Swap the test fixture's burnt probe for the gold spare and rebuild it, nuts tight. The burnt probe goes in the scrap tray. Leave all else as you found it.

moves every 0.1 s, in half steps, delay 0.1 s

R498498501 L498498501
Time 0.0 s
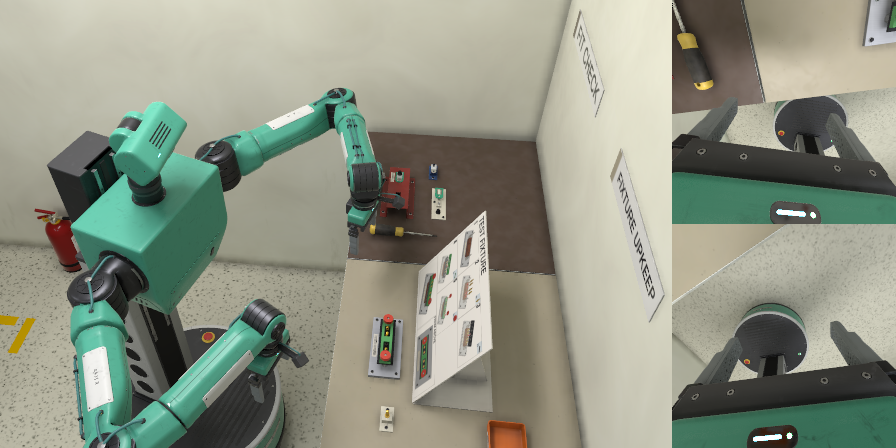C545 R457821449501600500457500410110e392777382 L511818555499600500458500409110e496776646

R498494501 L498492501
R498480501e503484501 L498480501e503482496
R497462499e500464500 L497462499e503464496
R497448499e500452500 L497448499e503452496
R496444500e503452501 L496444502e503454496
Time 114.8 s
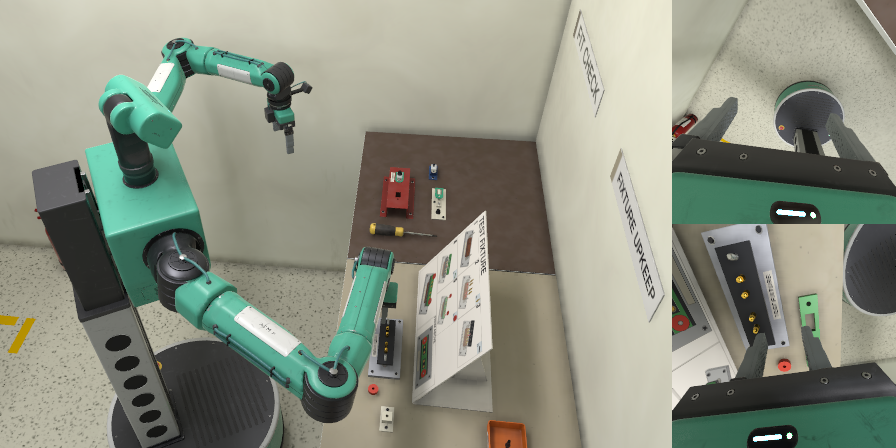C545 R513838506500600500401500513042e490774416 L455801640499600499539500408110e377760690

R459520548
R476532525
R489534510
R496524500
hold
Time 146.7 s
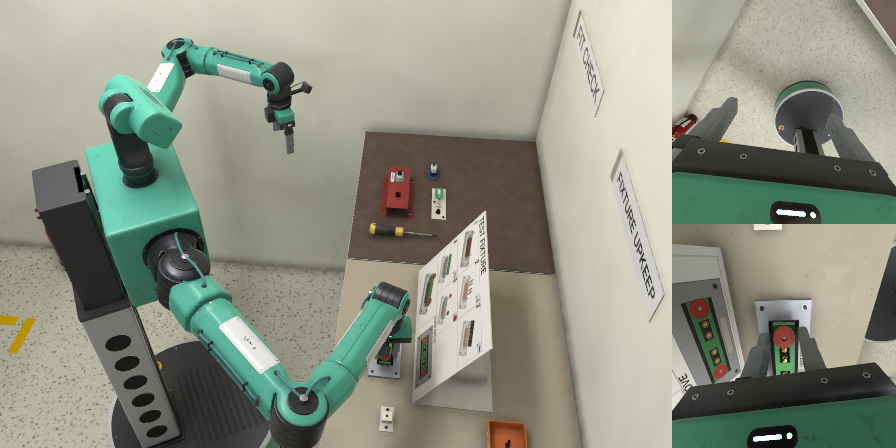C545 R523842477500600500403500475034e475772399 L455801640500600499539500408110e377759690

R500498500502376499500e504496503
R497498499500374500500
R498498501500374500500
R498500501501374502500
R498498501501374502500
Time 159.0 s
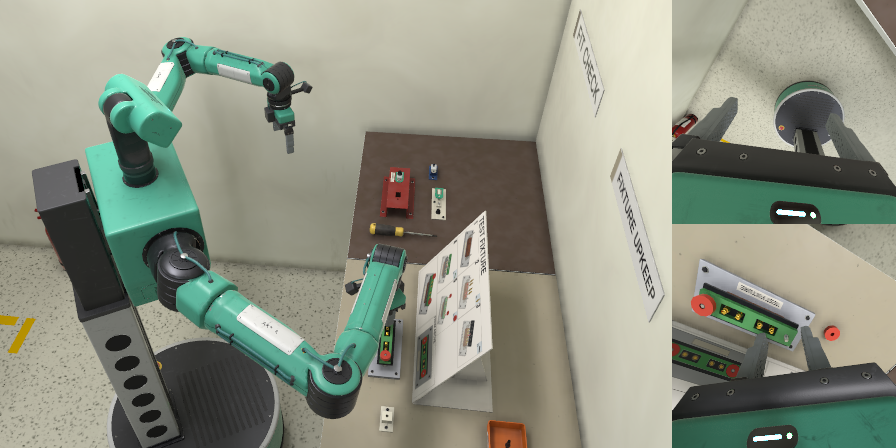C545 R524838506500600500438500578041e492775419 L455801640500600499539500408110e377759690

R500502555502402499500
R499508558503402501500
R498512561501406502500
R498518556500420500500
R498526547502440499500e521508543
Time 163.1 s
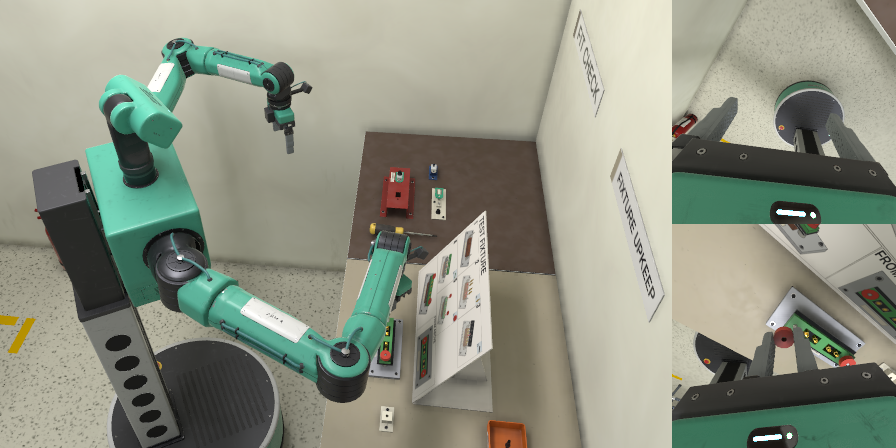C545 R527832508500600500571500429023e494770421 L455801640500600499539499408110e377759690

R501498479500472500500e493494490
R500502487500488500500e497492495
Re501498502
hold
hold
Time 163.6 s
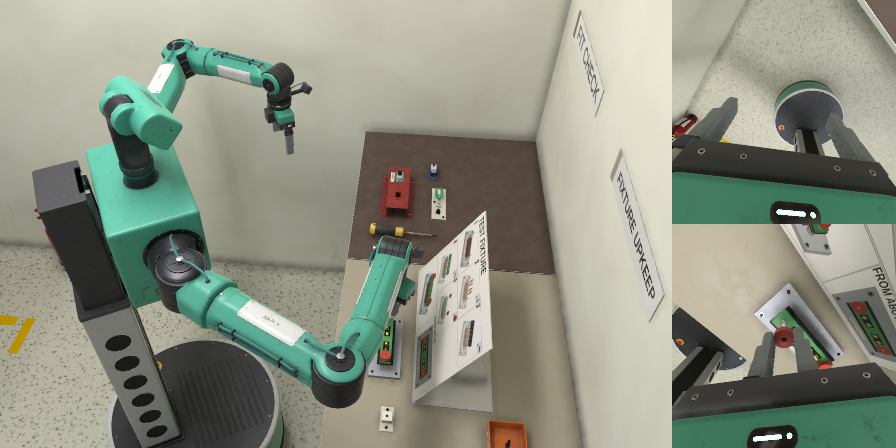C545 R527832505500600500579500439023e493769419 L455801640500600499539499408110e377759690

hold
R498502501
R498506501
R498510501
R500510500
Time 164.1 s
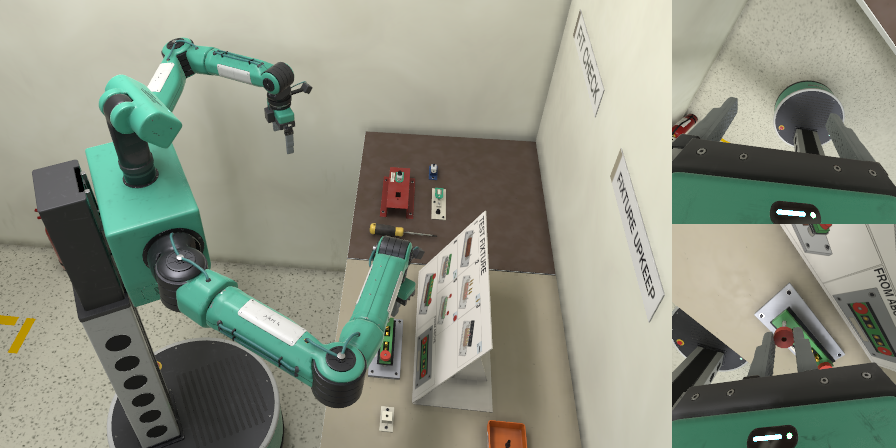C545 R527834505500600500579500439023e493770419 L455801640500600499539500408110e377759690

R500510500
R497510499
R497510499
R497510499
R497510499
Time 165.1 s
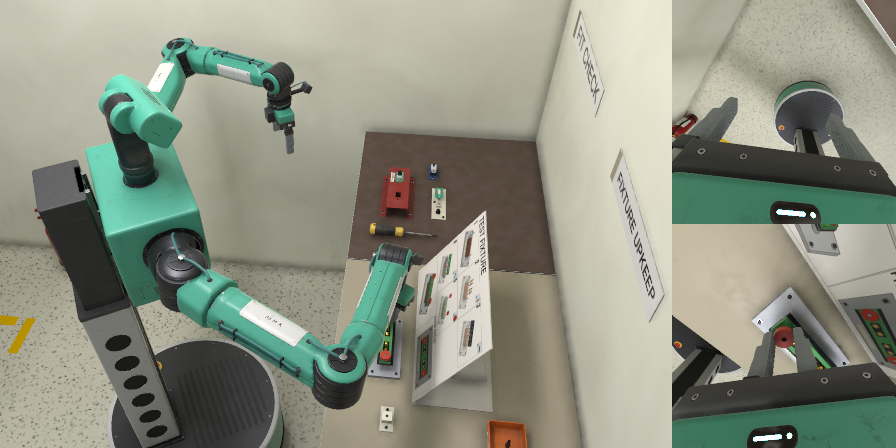C545 R527840505500600500579500439023e493772420 L455801640500600499539499408110e377759690

R499512498
R499510498
hold
hold
hold
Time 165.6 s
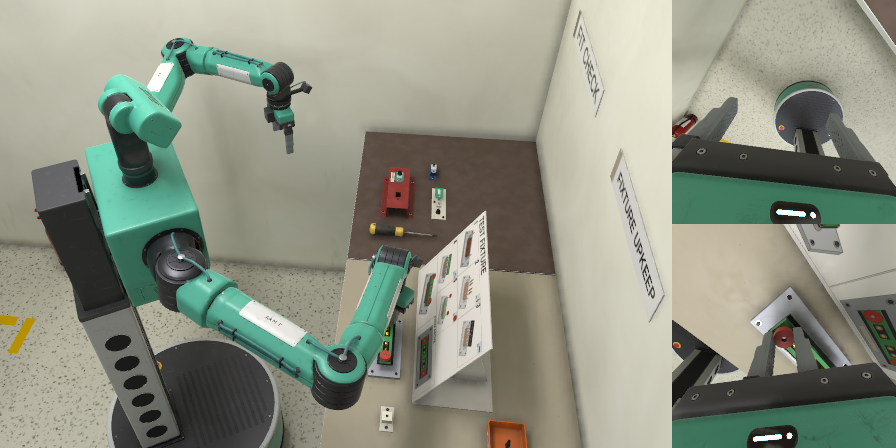C545 R527841505500600500579500439023e493773420 L455801640500600499539499408110e377759690

R500506500500548500500
R500506500500600500500e501504502
R500506500499624498500
R499506498499626498500
R499506498499626498500
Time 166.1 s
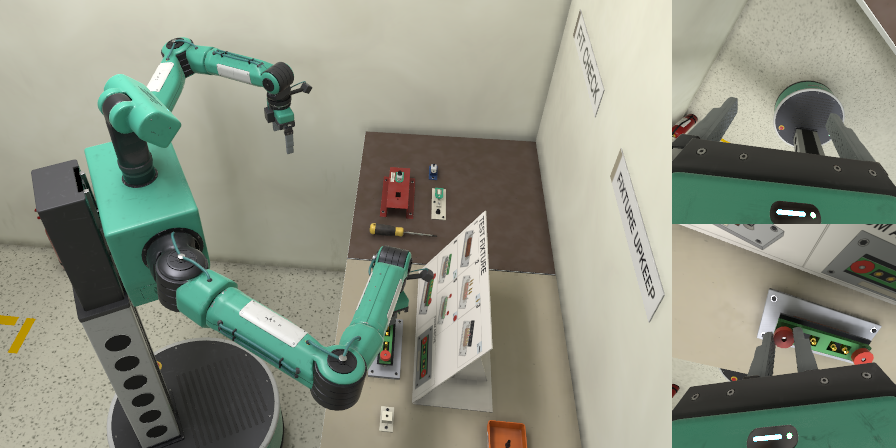C545 R527841505500600500514500401023e493773420 L455801640500600499539499408110e377759690

R499506498500626500500e501504502
R499506498500626500500
R499506498499626498500
R499506498497628499500
R499506498498628501500
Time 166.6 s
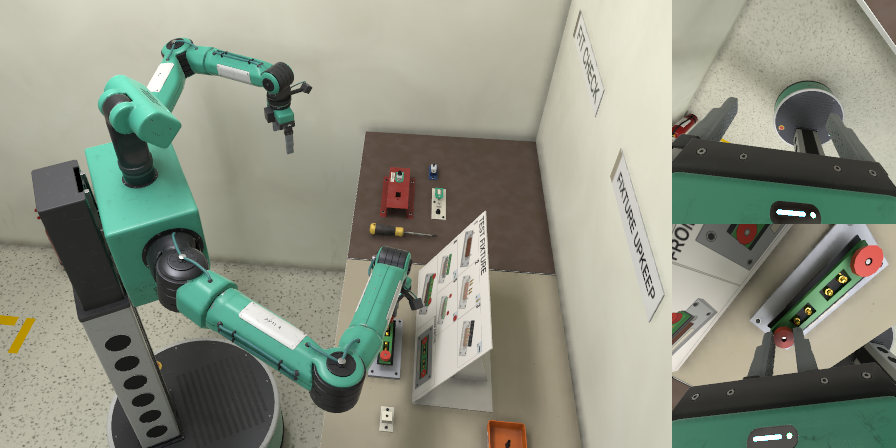C545 R527842505500600500417500445023e492775419 L455801640500600499539499408110e377759690

R497506499500628500500e501504502
R497506499499626498500
R497506499498626501500
R497506499498626501500
R497506499498626501500e502506504
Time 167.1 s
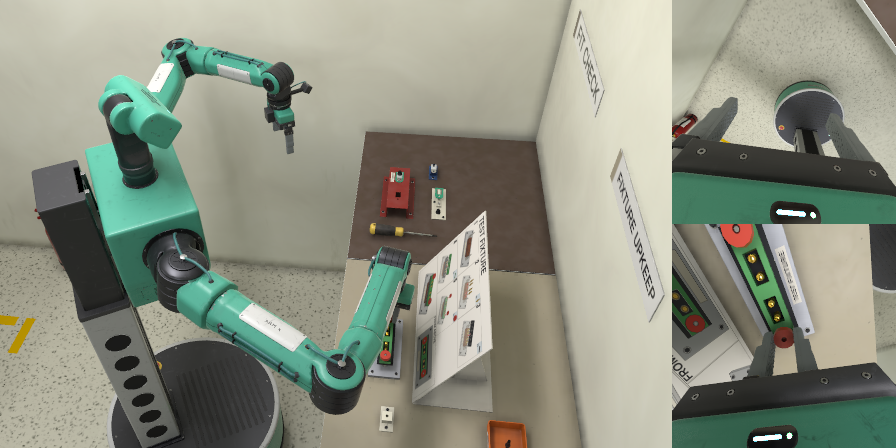C545 R527842505500600500414500551023e492776419 L455801640500600499539499408110e377759690

R497506499499626498500
R497506499497626499500
R497506499498628501500
R498506501498628501500e503508505
R498506501498626501500
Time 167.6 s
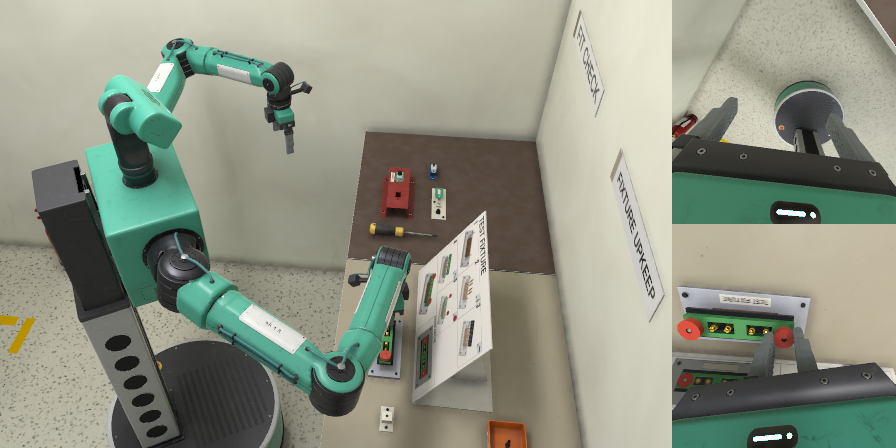C545 R527842505500600500509500600023e492778419 L455801640500600499539499408110e377759690

R498506501498626501500
R498506501498626501500e503506505
R498506501498626501500
R498506501498618501500
R498506501498578501500
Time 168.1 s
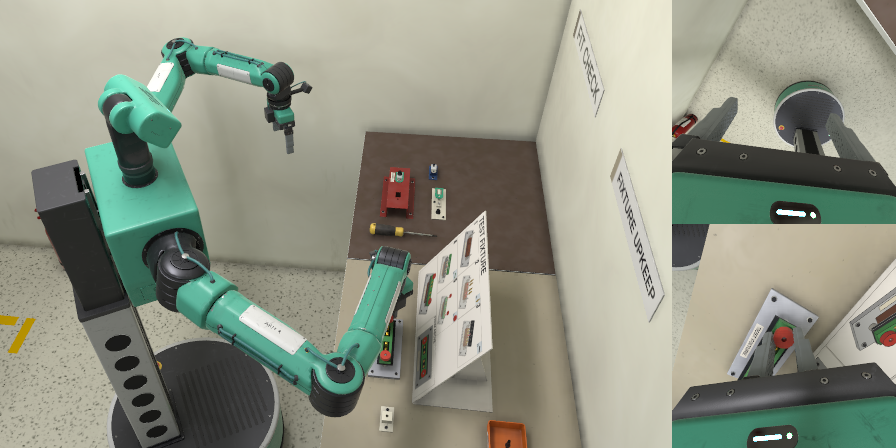C545 R527842505500600500593500537023e492779419 L455801640500600499539500408110e377759690

hold
R498506501500506500500
hold
R500498500
hold
hold
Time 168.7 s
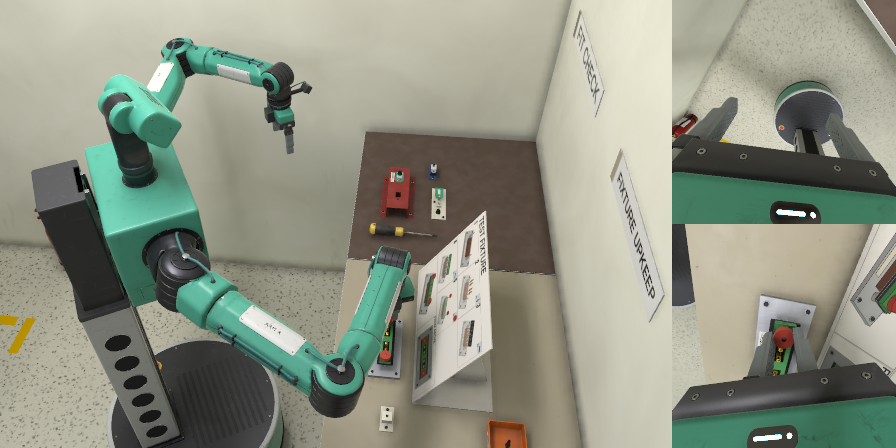C545 R527842505500600500597500524023e492779419 L455801640500600499539500408110e377759690

hold
R497498499
hold
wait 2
R498498501500500500512
hold
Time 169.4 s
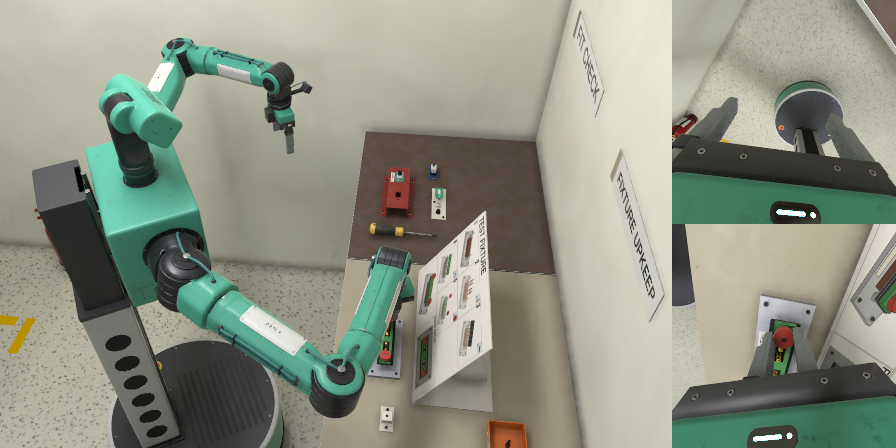C545 R527842505500600500597500524031e492779419 L455801640500600499539500408110e376759690

hold
R499500498500468500500
R497504499500420500500
R497504499500388500500
R497500499502378499500
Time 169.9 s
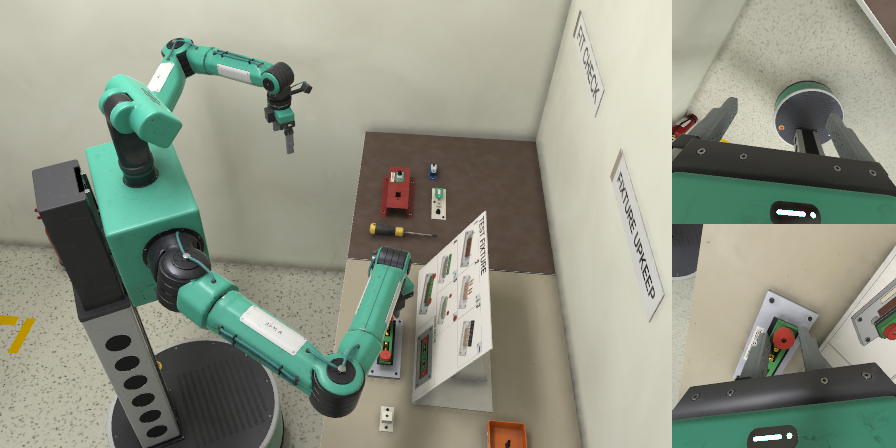C545 R527842505500600500576500565035e492779419 L455801640500600499539500408110e376759690

R499498498503374501500e504490503
R497498499501374502500
R497498499500374500500
R497498499502374499500
R499498498502376499500
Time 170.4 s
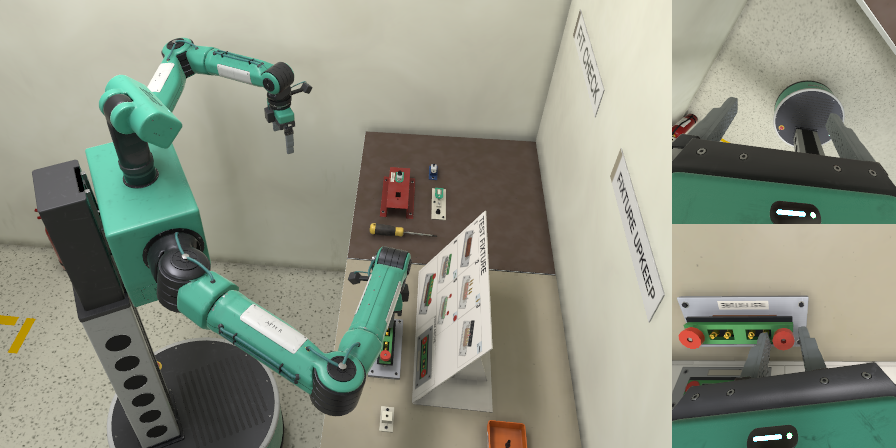C545 R527842505500600500473500596035e492778419 L455801640500600499539499408110e377759690

R499496498502376499500e504488503
R499498498500376500500
R499496498500376500500
R500498500501374502500
R500496500503374501500
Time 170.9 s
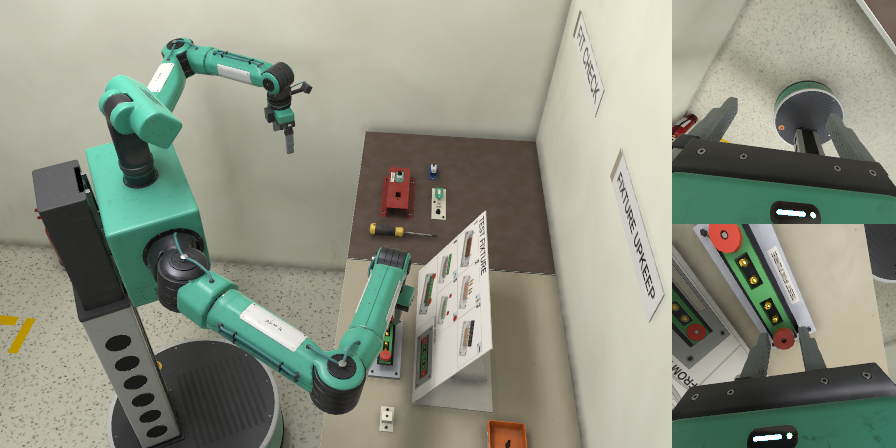C545 R527842505500600500402500519035e492776419 L455801640500600499539499408110e377759690

R500498500503374501500e504490503
R497498499502374499500
R497498499500374500500
R497498499500376500500
R500498500500376500500
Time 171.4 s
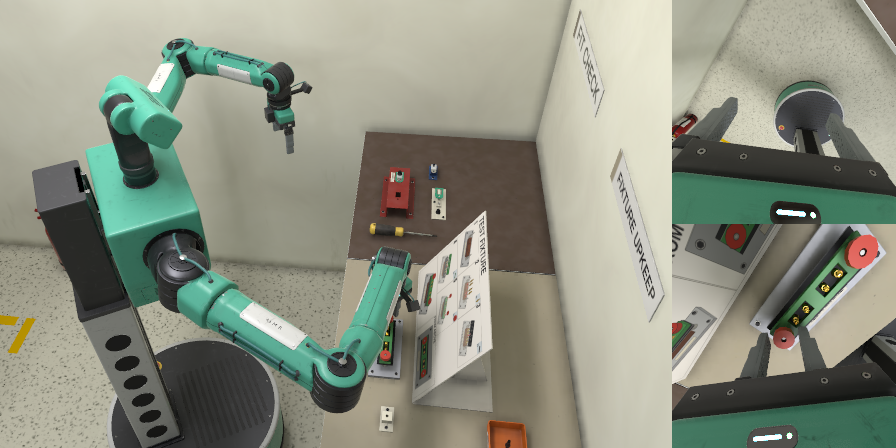C545 R527842505500600500441500419035e493775419 L455801640500600499539499408110e377760690

R500496500503374501500
R498496501501374502500e505492506
R497498499500376500500
R498498501502376499500
R497498499502376499500
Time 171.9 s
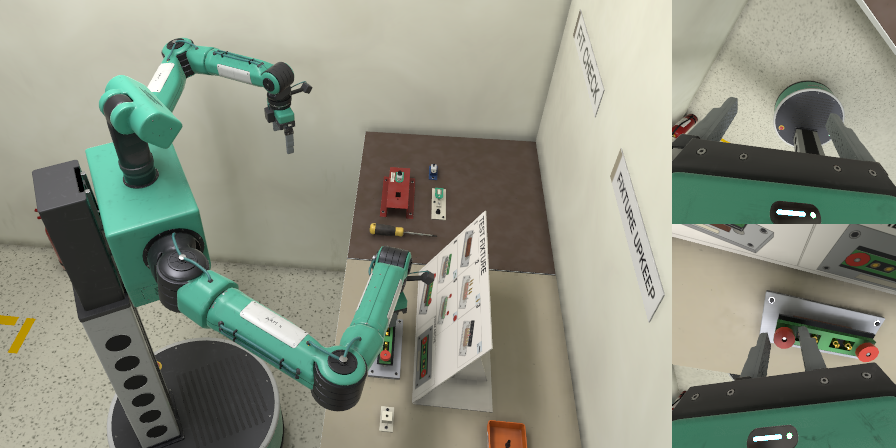C545 R527842505500600500547500412035e493773419 L455801640500600499539500408110e377759690

R497498499500406500500
R497498499500454500500
R500498500500488500500e504492505
hold
hold
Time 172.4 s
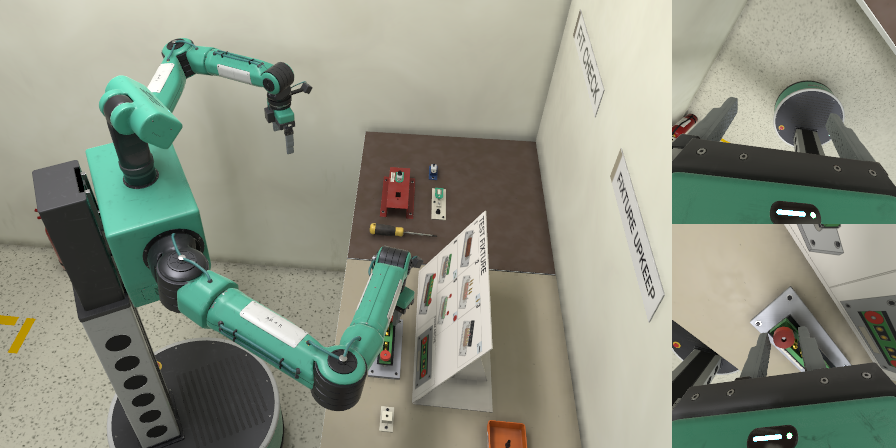C545 R527842505500600500580500439035e493772420 L455801640500600499539499408110e377760690

R497498499500500500478
hold
hold
hold
hold
R499498498500532500500
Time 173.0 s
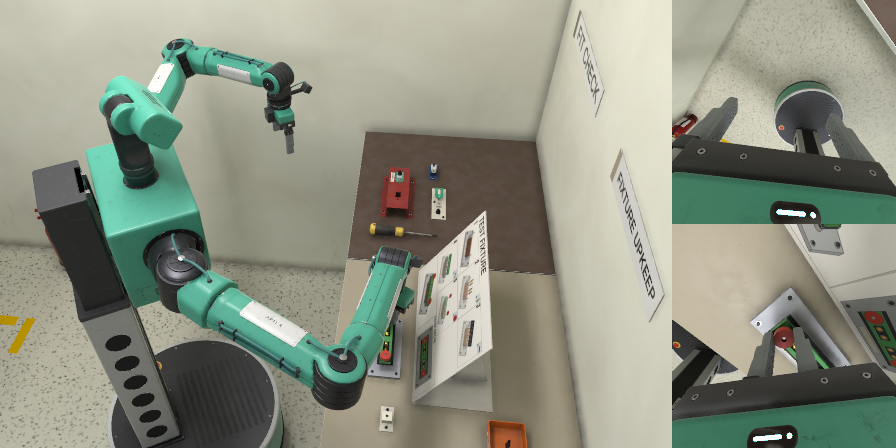C545 R527842505500600500580500440024e493772420 L455801640500600499539499408110e377760690

R499498498500580500500
R499498498500614500500
R499498498497624499500
R497498499497624499500
R497498499500624500500e501500502
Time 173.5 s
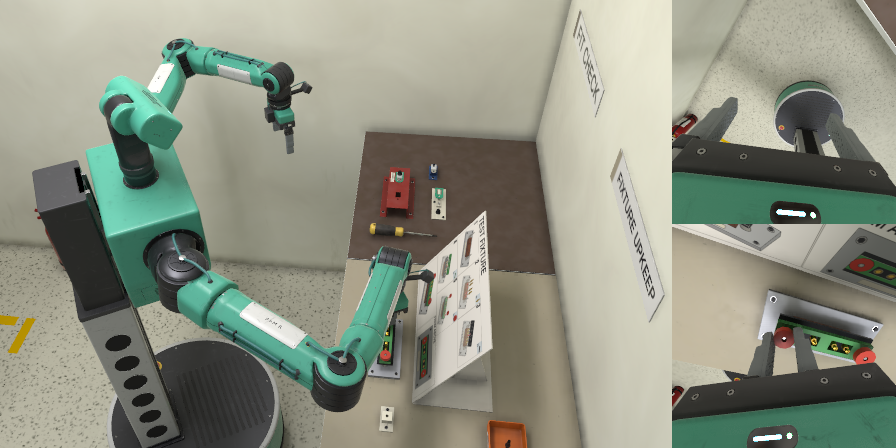C545 R527842505500600500511500401023e493774419 L455801640500600499539499408110e377760690

R497500499500626500500
R497500499500626500500
R497500499498626501500
R497500499498626501500
R497500499499624498500e502502504
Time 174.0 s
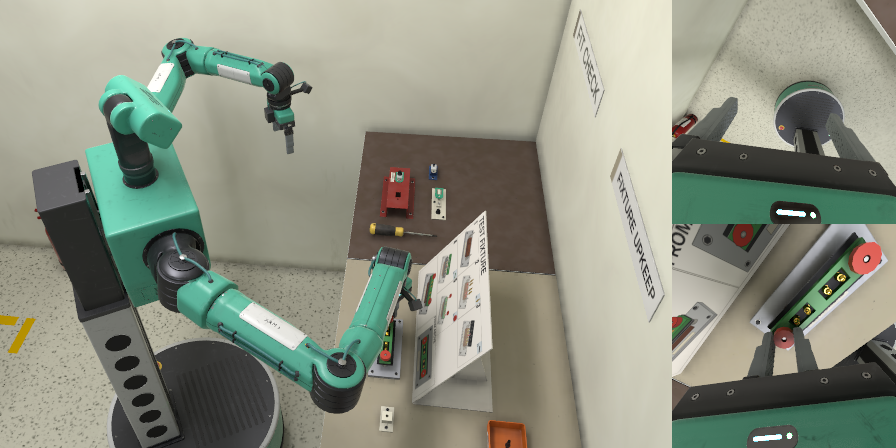C545 R527842505500600500415500447023e492775419 L455801640500600499539500408110e377759690

R497500499499624498500
R498500501500626500500
R498500501500626500500
R498500501497626499500
R498500501497626499500e503504505
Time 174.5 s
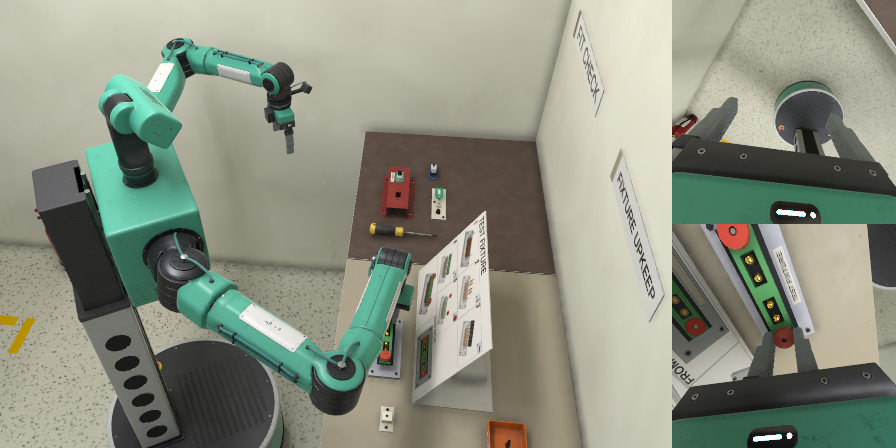C545 R527842505500600501416500554023e492777419 L455801640500600499539500408110e377759690

R498500501497624499500
R498500501499624498500
R498500501499626498500e502506504
R498500501497626499500
R498500501498626501500
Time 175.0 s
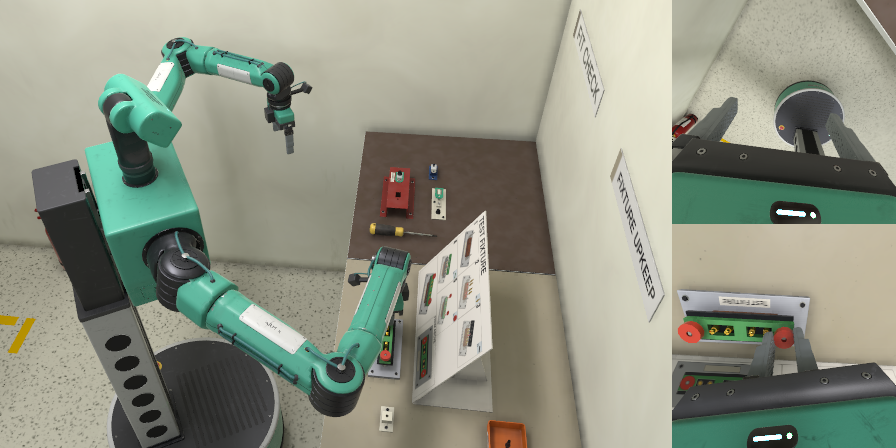C545 R527842505500600500512499599023e492778419 L455801640500600499539500408110e376759690

R500500500498626501500
R500500500498624501500e503506505
R500500500498624501500
R500500500498594501500
R500500500498546501500
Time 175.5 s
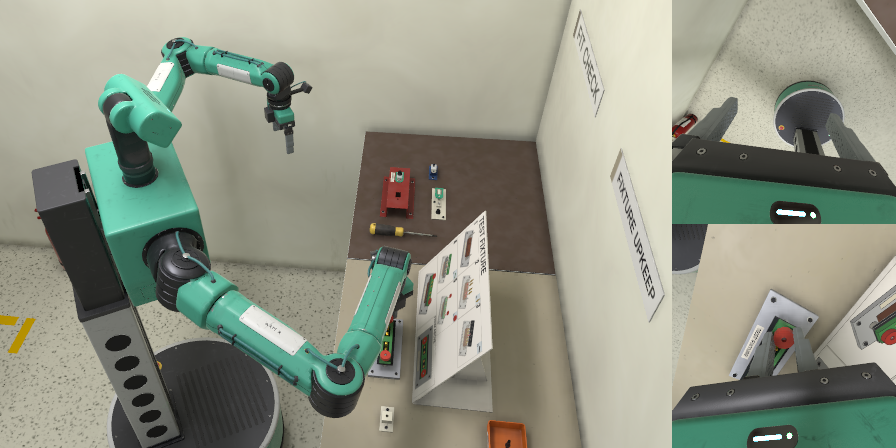C545 R527842505500600500594500534023e492780419 L455801640500600499539499408110e376759690

R500498500500512500500
hold
R500498500500500500512
hold
hold
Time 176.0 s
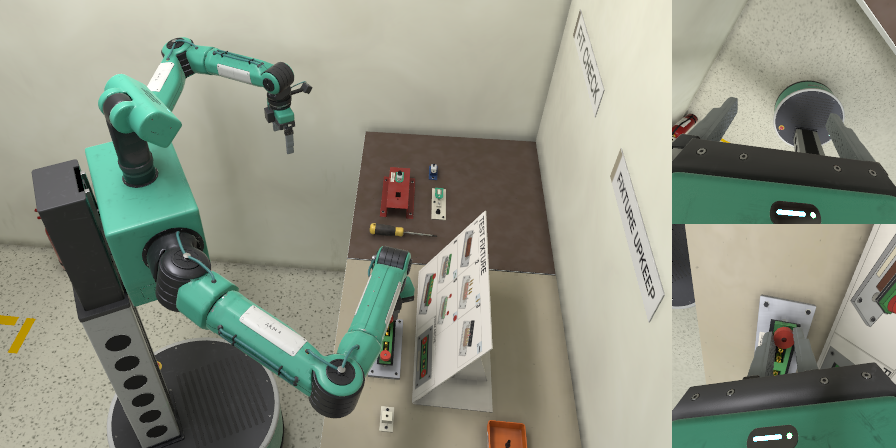C545 R527842505500600500597500523035e492780419 L455801640500600499539500408110e377759690

R497498499
hold
R497498499500468500500
R497498499502420499500e504492503
R497498499502386499500
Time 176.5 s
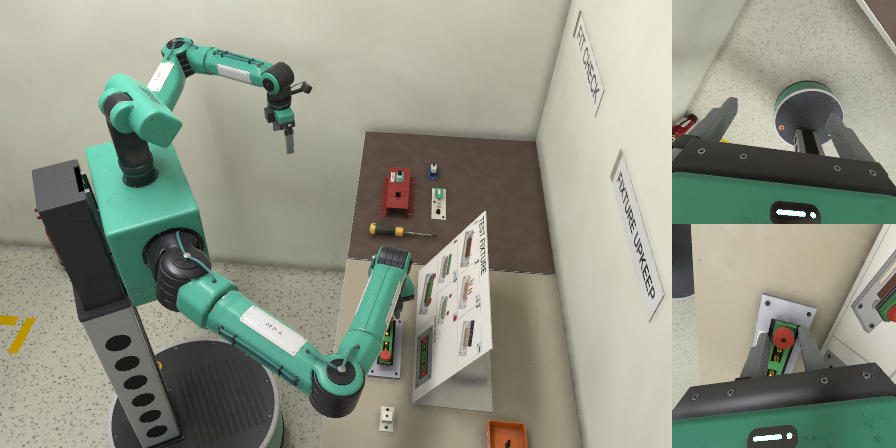C545 R527842505500600500588500547035e492779419 L455801640500600499539500408110e376759690

R497498499500376500500
R497498499500374500500
R497500499503374501500e504490503
R497500499503376501500
R499498498502374499500
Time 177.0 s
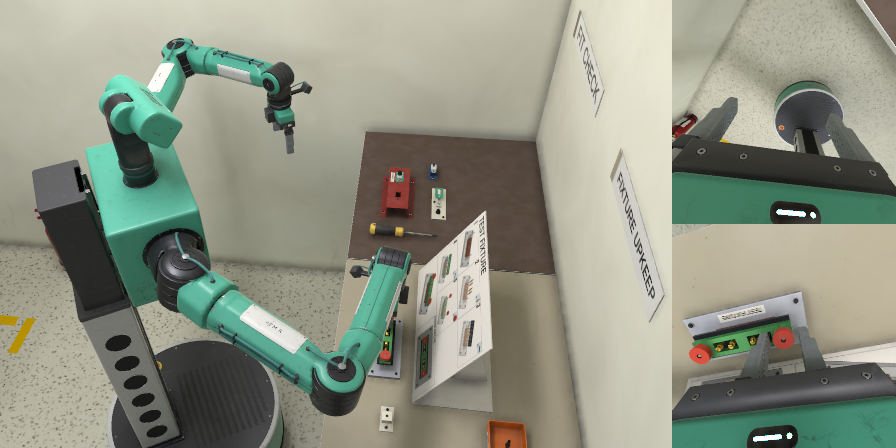C545 R527842505500600500496500600035e492777419 L455801640500600499539499408110e377759690

R499498498500374500500
R499498498500374500500
R497498499502376499500e502494504
R497498499502376499500
R499498498502376499500
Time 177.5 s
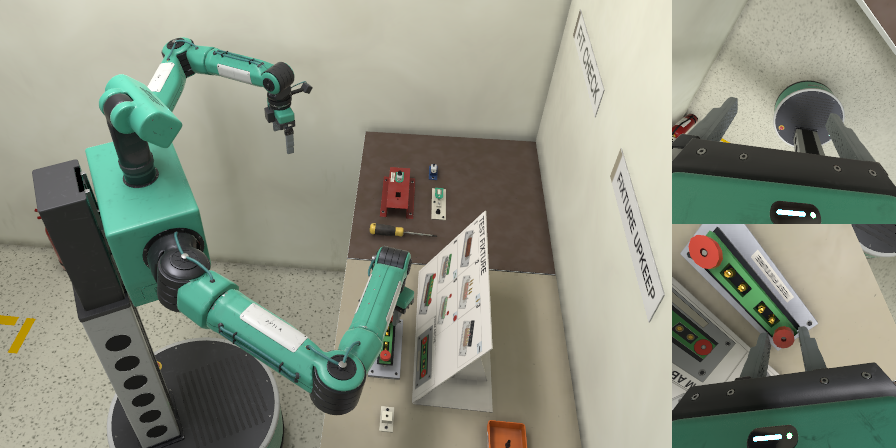C545 R527842505500600500408500540035e492776419 L455801640500600499539500408110e376759690

R499500498501374502500
R499498498501374502500e504494505
R498498501500374500500
R498498501502376499500
R498498501503376501500
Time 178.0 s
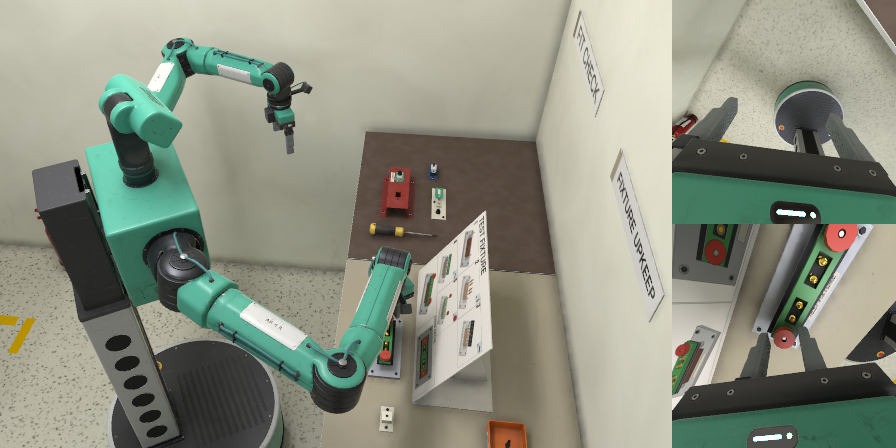C545 R527842505500600500424500434035e492775419 L455801640500600499539499408110e376759690

R499498498501374502500e504492505
R499498498500374500500
R498498501500374500500
R498498501502376499500
R498498501502376499500e504490505
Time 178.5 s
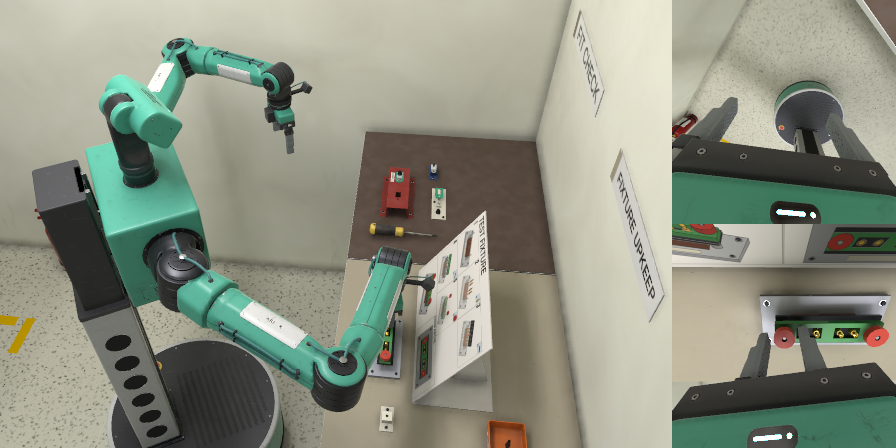C545 R527842505500600500526500404035e493774419 L455801640500600499539499408110e377759690

R497498499500376500500
R498498501500404500500
R497498499500454500500
R499498498500488500500
hold
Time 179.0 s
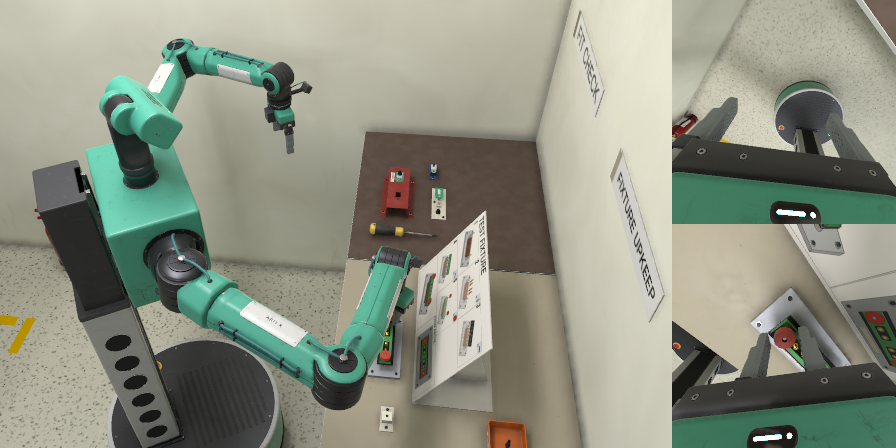C545 R527842505500600500580500440035e493773420 L455801640500600499539499408110e377760690

hold
R498498501500502500478
hold
hold
hold
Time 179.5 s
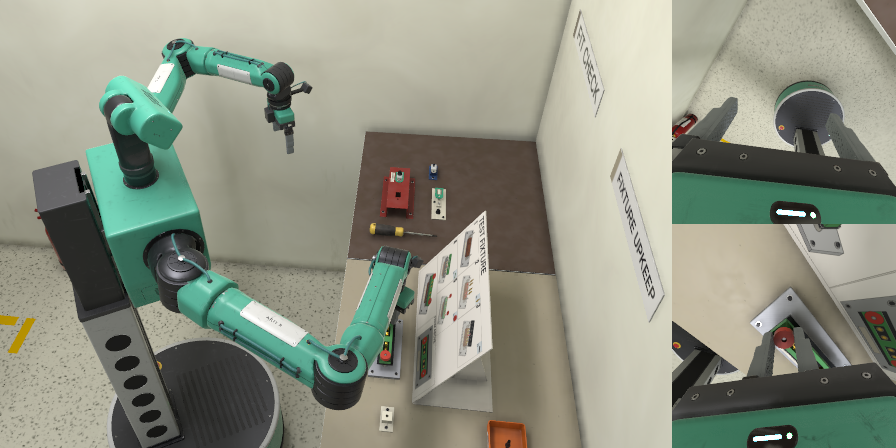C545 R527842505500600500579500439024e493773420 L455801640500600499539500408110e377760690

hold
R497500499500530500500
R499500498500580500500
R499500498500614500500
R497500499499624498500
R497500499497624499500e502504504
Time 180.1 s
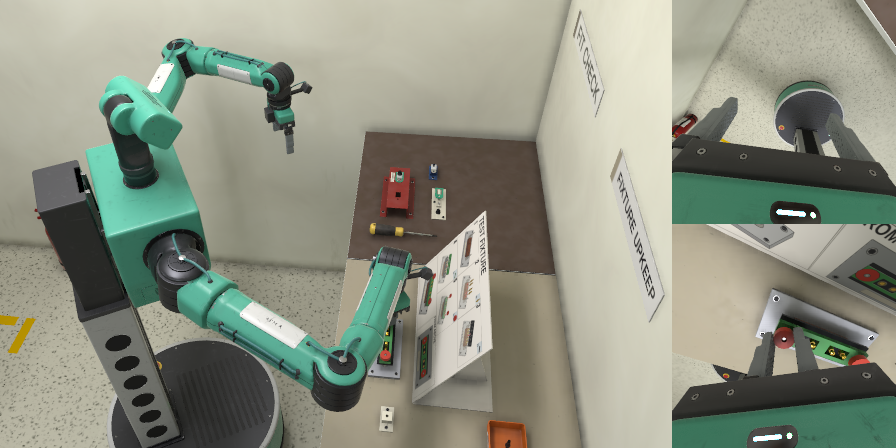C545 R527842505500600500522500402024e493774419 L455801640500600499539499408110e377760690

R497500499498624501500
R497500499498626501500
R497500499498626501500e502504504
R497500499500626500500
R497500499500624500500
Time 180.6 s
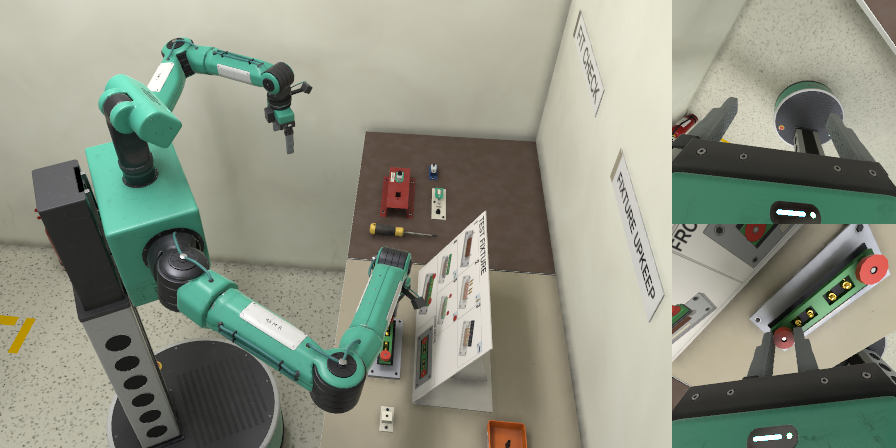C545 R527842505500600500421500438024e492775419 L455801640500600499539500408110e377759690

R497500499498624501500
R498500501498626501500e504500505
R498500501498626501500
R498500501500626500500
R498500501499626498500
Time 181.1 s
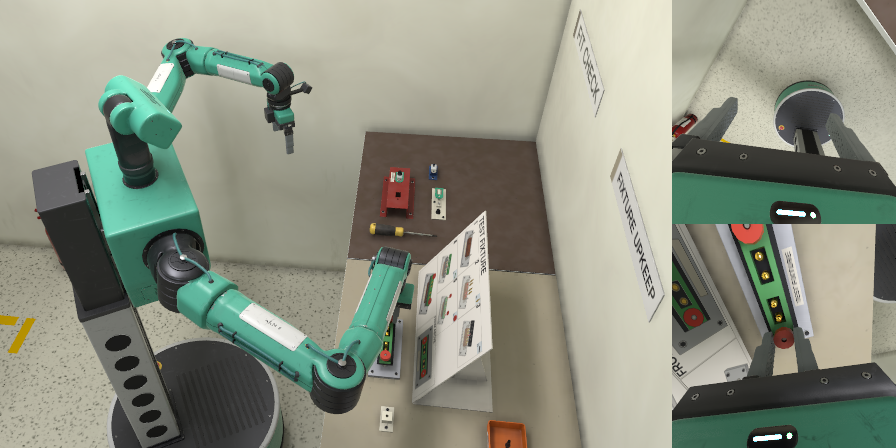C545 R527842505500600500410500544024e492776419 L455801640500600499539499408110e377759690

R498500501499626498500
R498500501499624498500
R498500501499624498500e503502505
R498500501497626499500
R500500500498626501500
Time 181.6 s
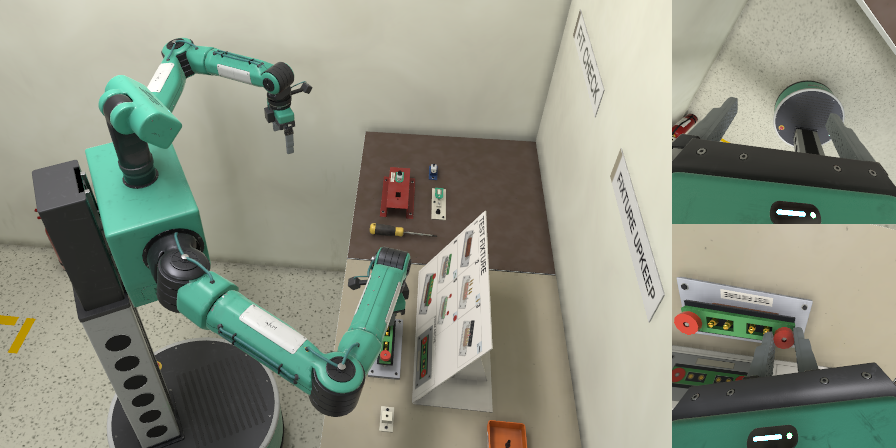C545 R527842505500600500501500600024e492777419 L455801640500600499539500408110e377759690

R500500500498626501500
R500500500498626501500
R500500500497624499500e503506505
R500500500498624501500
R500500500500594500500
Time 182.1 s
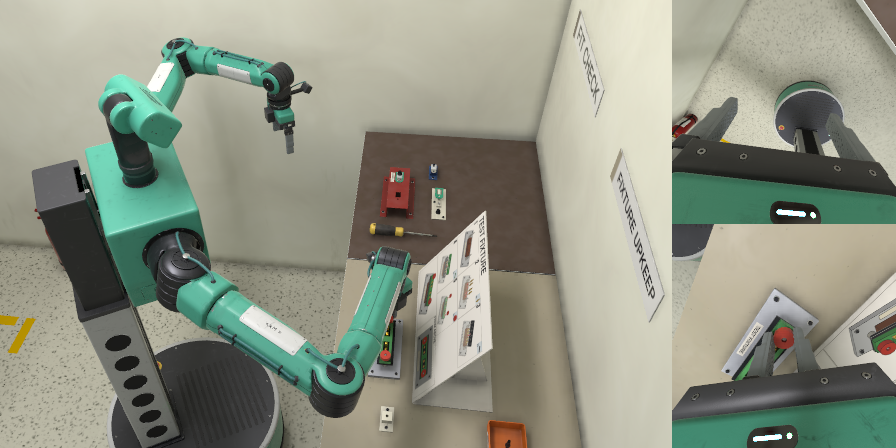C545 R527842505500600500590500543024e492779419 L455801640500600499539499408110e377759690

R500500500500546500500
hold
hold
R499500498500500500511
hold
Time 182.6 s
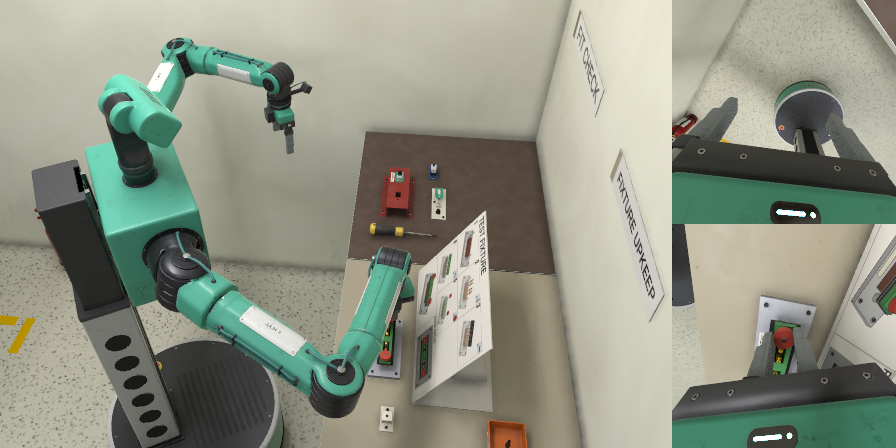C545 R527842505500600500597500523030e492780419 L455801640500600499539499408110e377759690

hold
hold
hold
R498496501500468500500
R498498501500420500500e504494505
R497498499502386499500
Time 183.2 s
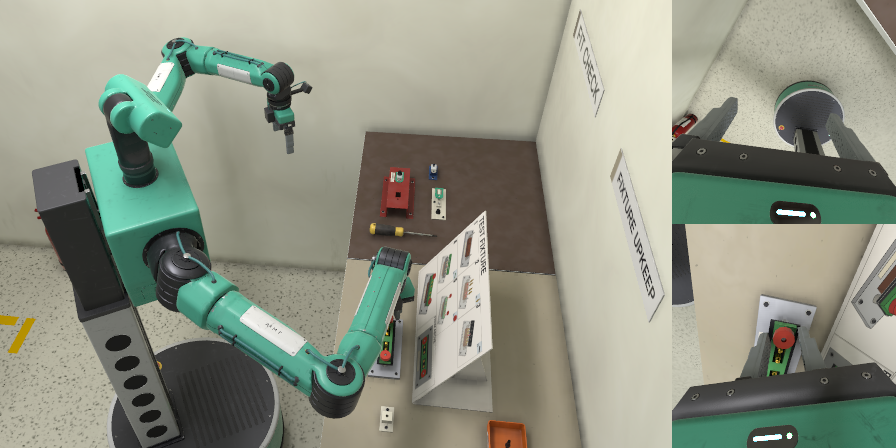C545 R527842505500600500592500538035e492779419 L455801640500600499539500408110e376759690

R497498499502376499500
R497498499502376499500
R497498499500376500500e505492506
R499498498500374500500
R499498498501374502500
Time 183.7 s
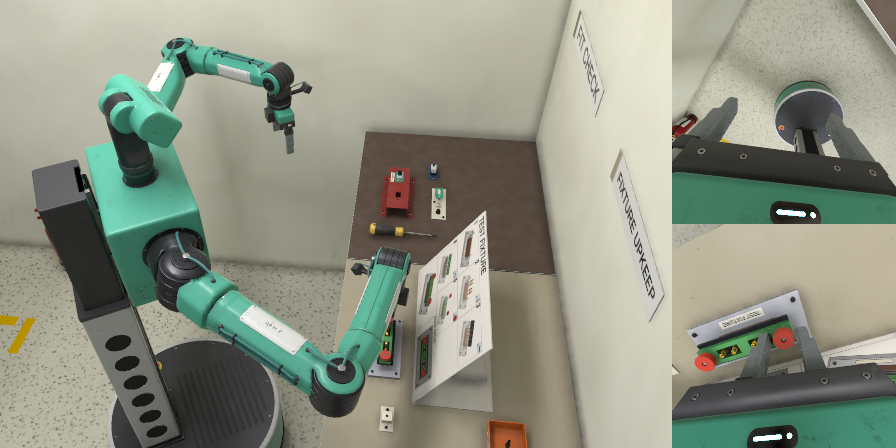C545 R527842505500600500508500600035e492778419 L455801640500600499539500408110e376759690

R497500499501374502500
R497498499502376499500e504490503
R497498499502376499500
R499496498503374501500
R499498498501374502500
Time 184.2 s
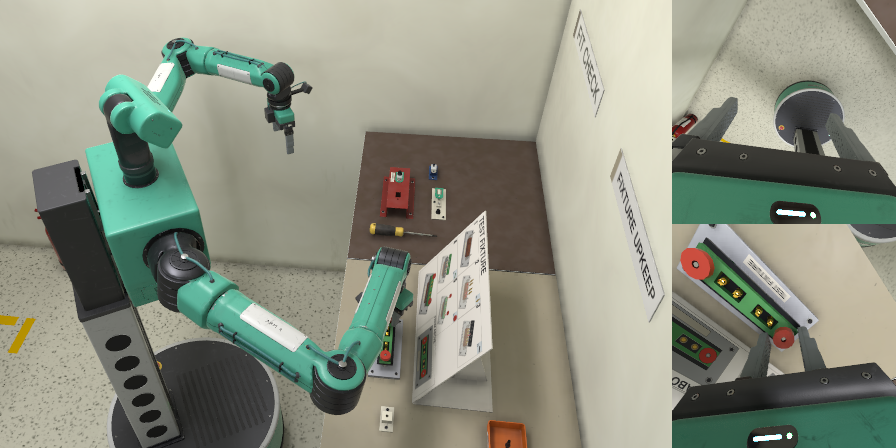C545 R527842505500600500413500550035e492776419 L455801640500600499539499408110e376759690

R499498498502376499500
R500500500502376499500e504490503
R500498500500374500500
R500496500500374500500
R497498499501376502500
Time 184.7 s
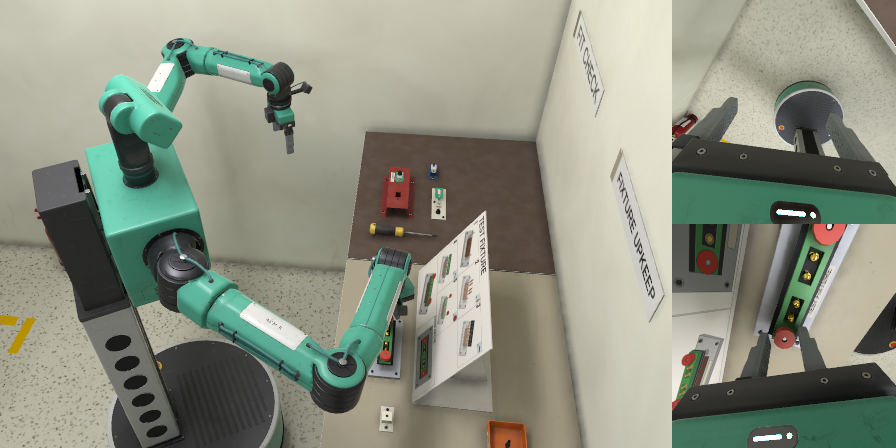C545 R527842505500600500418500443035e493775419 L455801640500600499539499408110e377759690

R497498499503376501500
R498498501502374499500e504492505
R498498501500374500500
R498498501500374500500
R498498501501376502500
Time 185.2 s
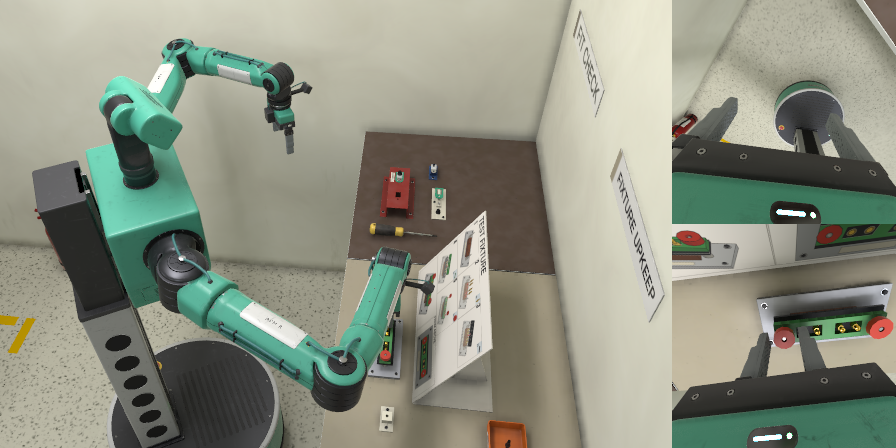C545 R527842505500600500515500401035e493773420 L455801640500600499539499408110e377760690

R497500499501376502500
R499498498502406499500e502496504
R499498498502454499500
R497498499500488500500
hold
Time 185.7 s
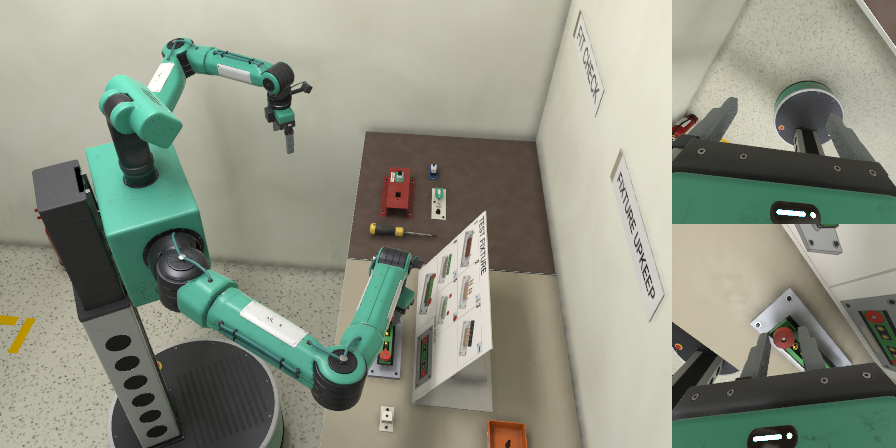C545 R527842505500600500579500439035e493773420 L455801640500600499539500408110e377759690

R500498500500500500478
hold
hold
hold
hold
R497498499499532498500
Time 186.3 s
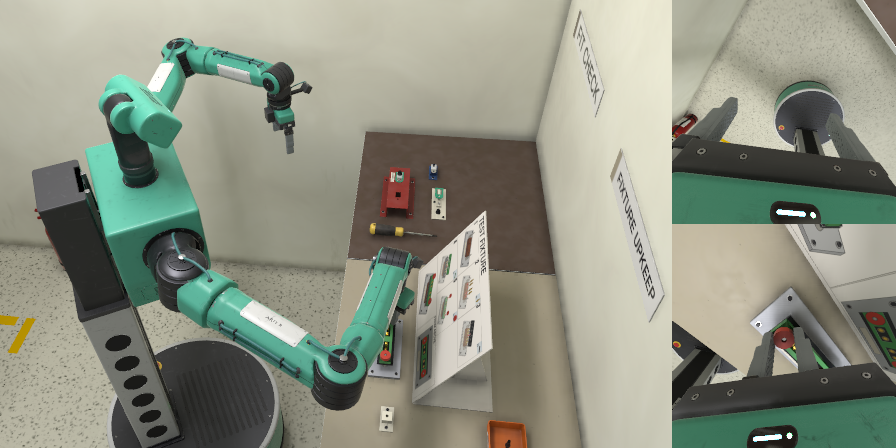C545 R527842505500600500580500440024e493773420 L455801640500600499539499408110e377759690

R497498499499580498500
R497498499499614498500
R497498499497624499500e502504504
R497498499498624501500
R497498499498624501500
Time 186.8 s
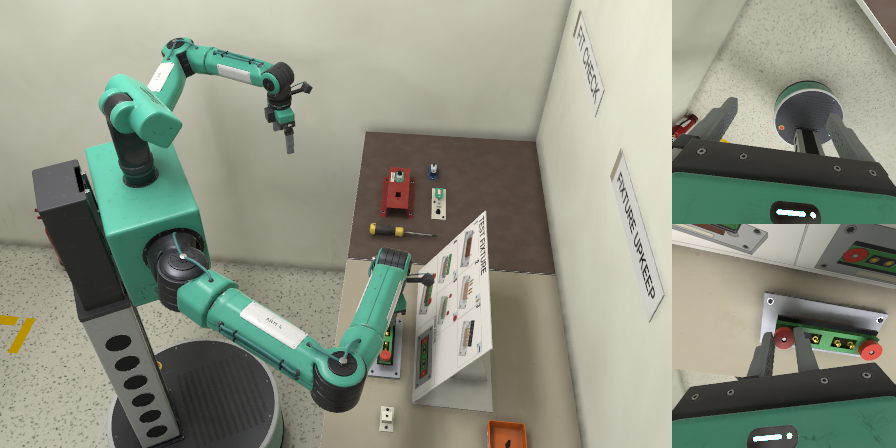C545 R527842505500600500500500400024e492774419 L455801640500600499539500408110e376759690

R497498499498626501500e504500505
R497498499497626499500
R497498499497626499500
R498498501498626501500
R498498501500624500500
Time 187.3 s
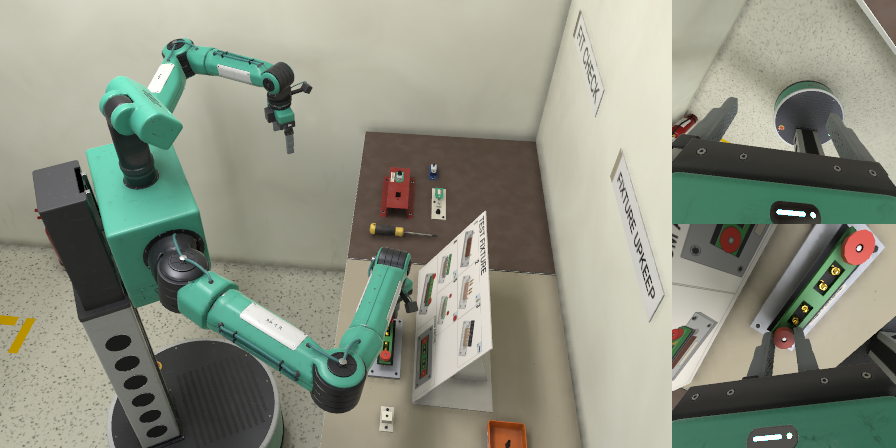C545 R527842505500600500410500457024e492775419 L455801640500600499539499408110e377760690

R498498501500624500500
R498498501500626500500e502500504
R498498501500626500500
R498498501500626500500
R498498501497626499500
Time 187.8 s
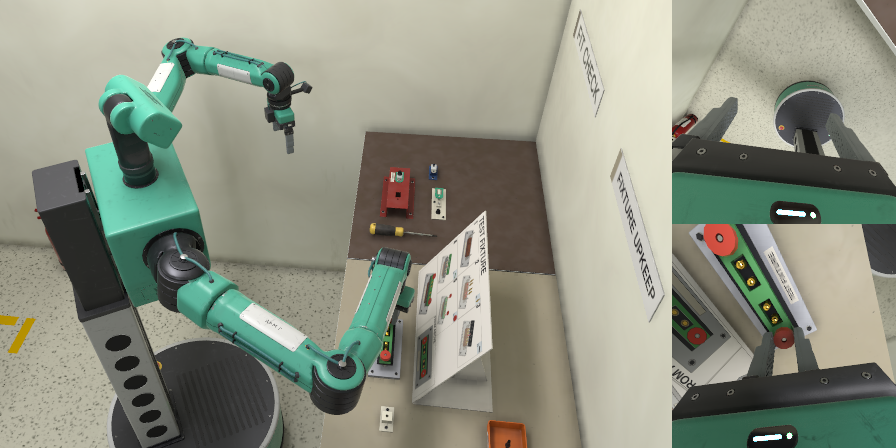C545 R527842505500600500422500563024e492776419 L455801640500600499539500408110e377759690

R498498501497624499500
R498498501499624498500
R498498501499626498500e503504505
R498498501498626501500
R500498500498626501500
